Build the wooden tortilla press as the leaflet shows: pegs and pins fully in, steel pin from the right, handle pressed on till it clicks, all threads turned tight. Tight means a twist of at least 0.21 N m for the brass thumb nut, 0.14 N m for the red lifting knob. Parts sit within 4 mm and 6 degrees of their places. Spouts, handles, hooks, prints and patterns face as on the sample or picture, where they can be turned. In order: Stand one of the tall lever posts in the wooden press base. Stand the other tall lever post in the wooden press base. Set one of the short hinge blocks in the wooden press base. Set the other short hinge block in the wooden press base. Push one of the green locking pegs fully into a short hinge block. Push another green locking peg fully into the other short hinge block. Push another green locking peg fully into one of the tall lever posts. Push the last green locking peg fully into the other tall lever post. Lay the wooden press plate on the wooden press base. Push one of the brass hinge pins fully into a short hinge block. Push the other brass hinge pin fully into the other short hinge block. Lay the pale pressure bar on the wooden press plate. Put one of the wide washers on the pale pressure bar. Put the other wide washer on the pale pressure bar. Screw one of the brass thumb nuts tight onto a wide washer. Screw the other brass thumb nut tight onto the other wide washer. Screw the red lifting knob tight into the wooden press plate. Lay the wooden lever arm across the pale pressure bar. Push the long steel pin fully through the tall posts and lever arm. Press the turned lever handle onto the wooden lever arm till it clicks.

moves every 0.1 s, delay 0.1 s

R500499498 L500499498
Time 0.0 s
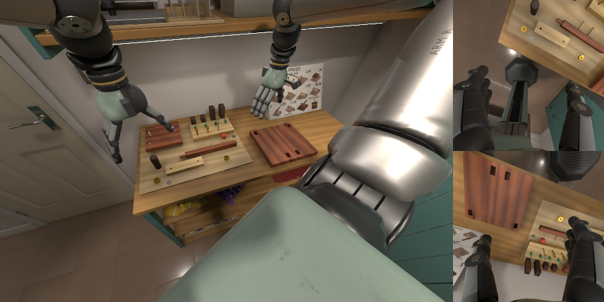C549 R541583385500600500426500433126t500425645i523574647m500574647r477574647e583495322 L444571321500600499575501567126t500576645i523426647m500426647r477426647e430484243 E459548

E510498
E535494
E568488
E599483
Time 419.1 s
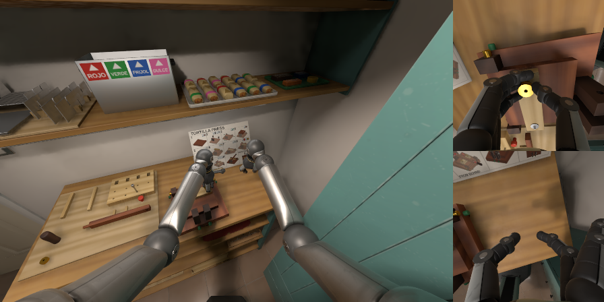C542 R532659390504595530599492514027t500477645i523601630m500522647r477601631e554622287 L473675373499600503506503400016t500514643i523499641m500480647r477484646e453623283 E500541

L498499495499555501500
L497499496499556501500
L497498496499557501500
L497498497499556501500
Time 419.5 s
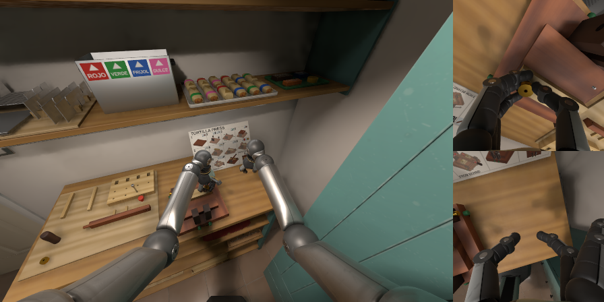C542 R532659390504595530599492514027t500477645i523601630m500522647r477601631e554622286 L472675371500600504431502428016t500513643i523498641m500480647r477484646e452624283 E500541

L497498498500556502500
L496498499500556502500t500480490i500499501m500520493e496487517
L496498500499556501500t500484493i500496502m500517494r500513495e494484520
L497498501499556501500t500482491i500498501m500518493r500515494e492483520
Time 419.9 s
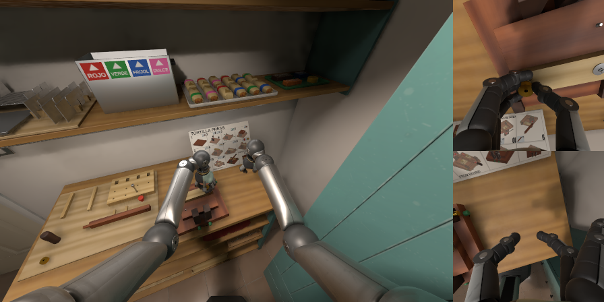C542 R532659390504595530599492514027t500477645i523601630m500522647r477601631e554622286 L471675371500600504400500503017t500514643i523498641m500480647r477484646e452621286 E500541

L497498501500556502500t500479489i500501500m500519493r500516494
L498498501500556502500t500477488i500502499m500520492r500516493e489484518
L498498502499556502500t500482491i500499500m500517494r500513495e492488514
L499498502499557502500t500486494i500496502m500515495r500511496e493490511
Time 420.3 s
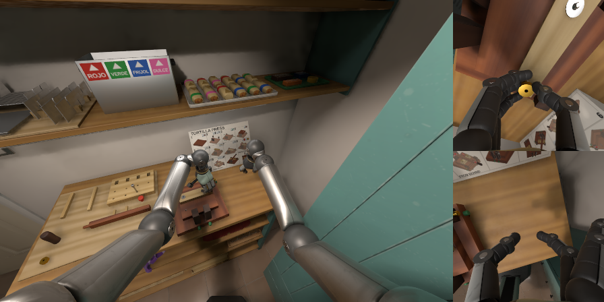C542 R532659389504595530599492514027t500477645i523601630m500522647r477601631e554622286 L470675372500600503436498577017t500514644i523497642m500480646r477485646e449615293 E500541

L500498502500555501500t500484493i500497501r500512495e494492508
L501498502500555501500t500481491i500501500m500517494r500514495e494492507
L502498502500556501500t500478489i500503499m500519493r500515494e494491508
L502498502500557501500t500477488e494489510
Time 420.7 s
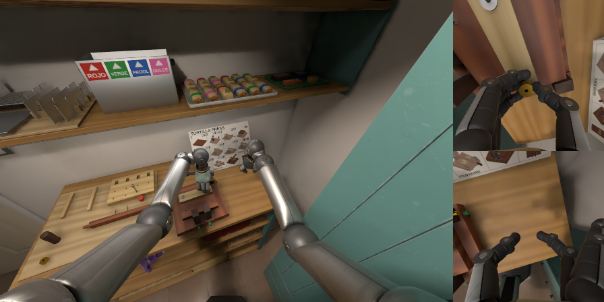C542 R532659390504595530599492514027t500477645i523601630m500522647r477601631e554623286 L470675374500600502513498599017t500515644i523495642m500480646r477485646e447612296 E500541

L503498501500557501500i500502499e494488511
L504498500501557501500t500478489
L504498500501552501500
L502498499500533501500t500480490i500499500
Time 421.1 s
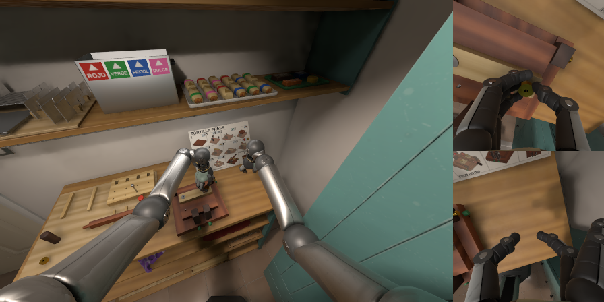C542 R532659389504595530599492514027t500477645i523601630m500522647r477601631e554622286 L471675375500600503582498557017t500514644i523497642m500480646r477485646e445607300 E500541

hold
Lt500482492i500498501m500517494r500513495
Lt500488495i500496502m500514495r500510496
L499498498t500490496i500497501m500511496r500508497
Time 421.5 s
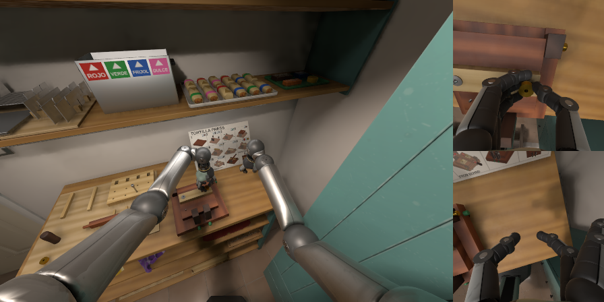C542 R532659390504595530599492514027t500477645i523601630m500522647r477601631e554622286 L472675375500600502592499539017t500515644i523496642m500480646r477485646e443604302 E500541

L498498497t500496499i500500499m500504499r500503499
L497498497t500499500i500502499m500499500r500499500
Lt500499499i500501499
L498499497500498500500t500499499m500499500r500499500
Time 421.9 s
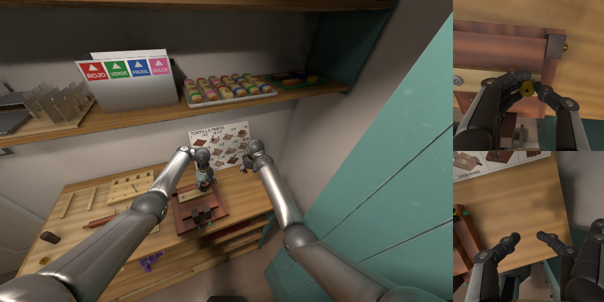C542 R532659389504595530599492514027t500477645i523601630m500522647r477601631e553622286 L471675375500600503592499540020t500517645i523495642m500480647r477484646e443604302 E500541

L497499497500488500500t500499499i500499500m500498500r500499500
L497499496500475500500t500501499i500497500m500496500r500497500
L498499496501460499500t500506499i500488502m500493500r500493500e506513490
L498499495501449499500t500508499i500485504e511522482
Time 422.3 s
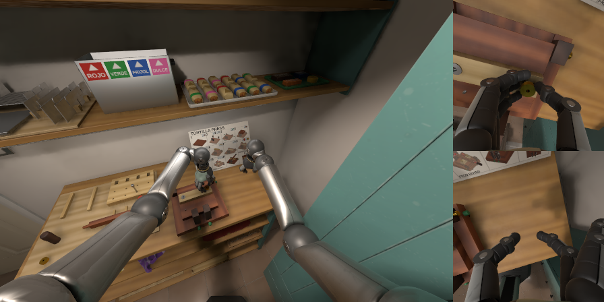C542 R532659389504595530599492514027t500477645i523601630m500522647r477601631e554623286 L470675375500600503578499562025t500520645i523494642m500477647r477482646e443606301 E500541

L498499493500444499500t500509500i500486504m500497500r500495500e513523480
L499499492500442499500t500505500i500490503m500501500e511520481
L500499494501442499500t500501501e508516483
L501499495501442500500m500502500e506514485
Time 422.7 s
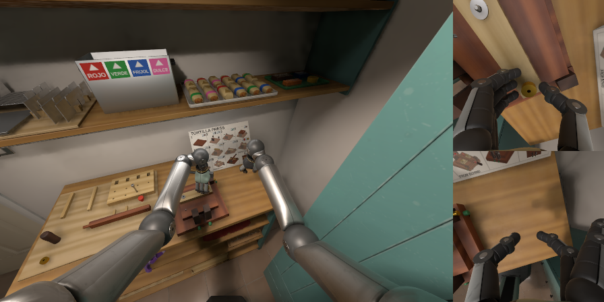C542 R532659390504595530599492514027t500477645i523601630m500522647r477601631e554622286 L469675373500600502506498600036t500527644i523478646m500473647r477476646e449615293 E500541

L502499495500442500500i500498500e504511487
L503499495501442499500e503509489
L503499496501442499500i500499500e501507491
L503500496500443499500
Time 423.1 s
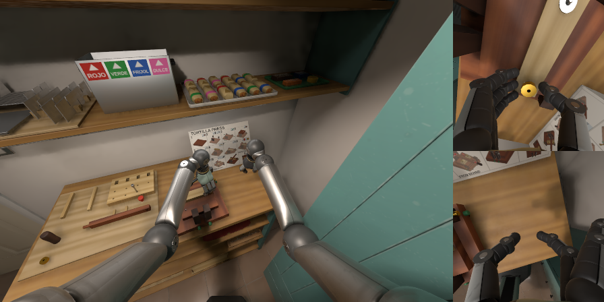C542 R532659390504595530599492514027t500477645i523601630m500522647r477601631e554622287 L470675372499600502427498569034t500526645i523476646m500475647r477476646e452621286 E500541

L504499498501443499500
L504499498501442500500
L503499500500442500500
L503499500500442499500
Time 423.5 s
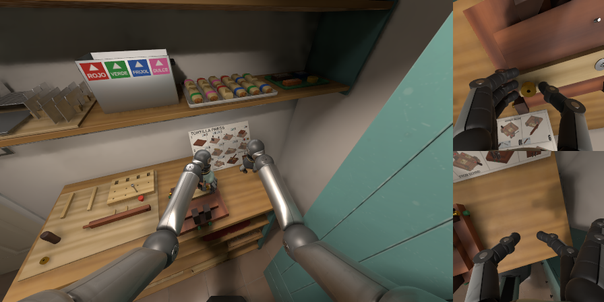C542 R532659390504595530599492514027t500477645i523601630m500522647r477601631e554622287 L472675371499600502401499489034t500526645i523476646m500475647r477476646e452624282 E500541

L503499501501442499500
L503499501501443499500
L502499502501442499500
L502499503501442499500
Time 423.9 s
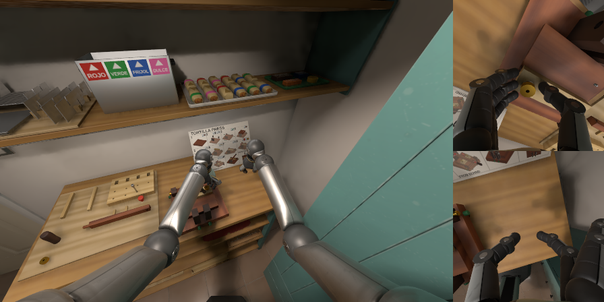C542 R532659390504595530599492514027t500477645i523601630m500522647r477601631e554622287 L473675372500600502444501417034t500526645i523476646m500475647r477476646e453624283 E500541

L500499503500442499500
L499499503500442499500
L499498503500442500500
L498498502500443500500
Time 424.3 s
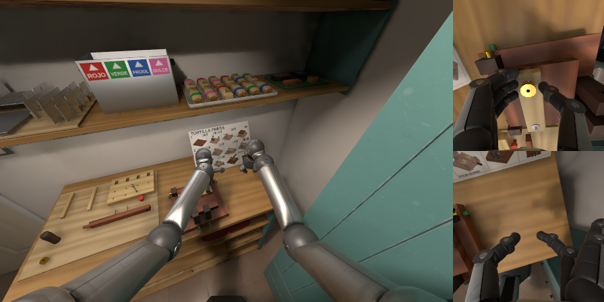C542 R532659390504595530599492514027t500477645i523601630m500522647r477601631e554622287 L473675374500600502527502404034t500526645i523476646m500475647r477476646e454621285 E500541

L497499502501442499500
L496499501501442499500
L496499500500442499500
L496498500500442500500
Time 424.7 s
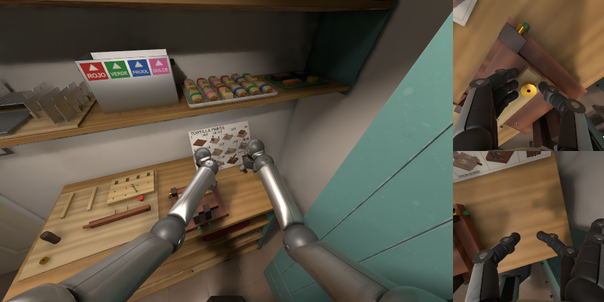C542 R532659390504595530599492514027t500477645i523601630m500522647r477601631e554622287 L472675375501600502591500458034t500526645i523476646m500475647r477476646e457617289 E500541

L495498499500442500500
L496498497500442499500e511486509
L496499496500442499500e504494504
L496499496500443500500e499500501
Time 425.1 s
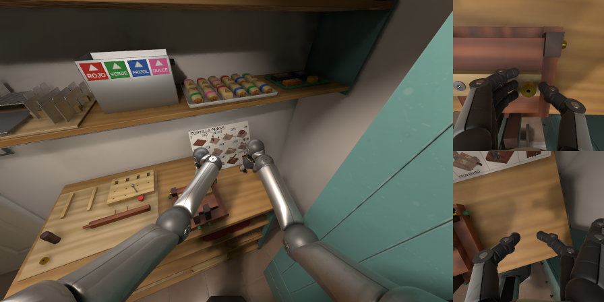C542 R532659390504595530599492514027t500477645i523601630m500522647r477601631e553622286 L470675375501600503591498542034t500526645i523476646m500475647r477476646e461612293 E500541

L496499495500442500500e497502499
L497498495500446499500e498501499
L498498496500465500500e499500500
L499499497500487500500e501499501
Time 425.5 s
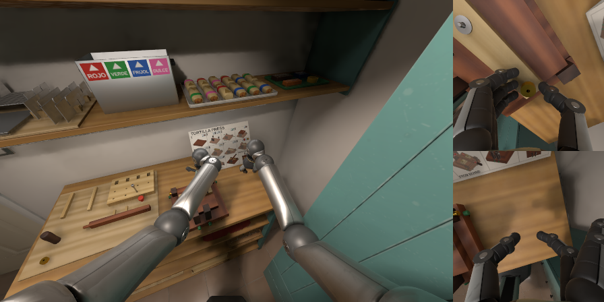C542 R532659390504595530599492514027t500477645i523601630m500522647r477601631e554622286 L469675374500600503533498594034t500526645i523476646m500475647r477476646e460613293 E500541

L499499498
hold
Lt500498500i500501500m500502500r500501500
L500498500t500494500i500505500m500505500r500505500
L501498502t500491500i500508500m500508500r500508500
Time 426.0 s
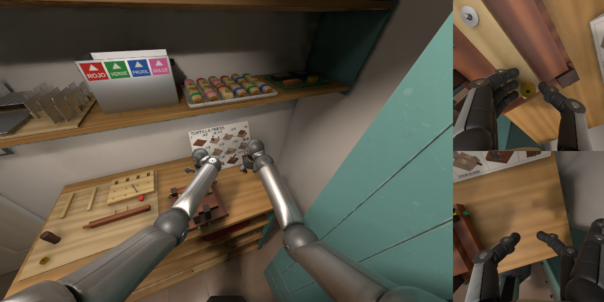C542 R532659390504595530599492514027t500477645i523601630m500522647r477601631e553622286 L469675374500600503528498596033t500526645i523476646m500475647r477476646e459613293 E500541

Lt500489500i500510500m500511500r500511500
Lt500496499i500501500m500502500r500501500
Lt500488494i500504498m500507497r500505497
L500499499500502500500t500478487i500509495m500513494r500511494
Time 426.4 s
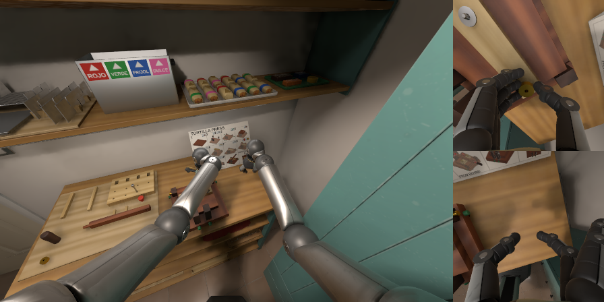C542 R532659390504595530599492514027t500477645i523601630m500522647r477601631e554622287 L469675375500600502529498596020t500517645i523484646m500480648r477482647e460612293 E500541

L501499500500512500500t500470482i500515494m500519492r500517493
L502498500501524501500t500473483
L502497499501538501500t500473484i500509497m500523491r500519493
L503497499500549501500m500524491
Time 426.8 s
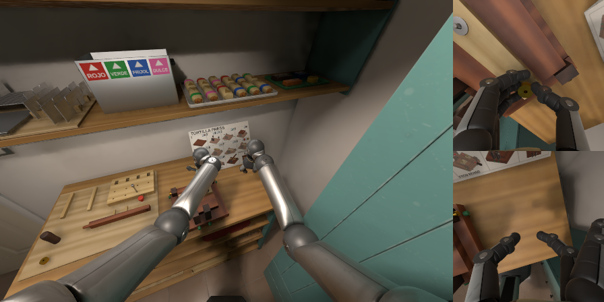C542 R532659389504595530599492514027t500477645i523601630m500522647r477601631e554622286 L470675375499600502545498589015t500512642i523496641m500480646r477482645e460613292 E500541

L504498499500555500500r500520492
L504498499500557500500i500501500
L503497498501556500500
L503498497501556500500
